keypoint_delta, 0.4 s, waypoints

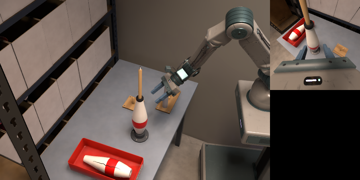R 96 1056 1008, -74 64 -21, -26 1 96, 56. Base. Camera 1325, 0 71 71, 100 1 0

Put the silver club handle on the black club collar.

R600612553479497529511504534 B500500500
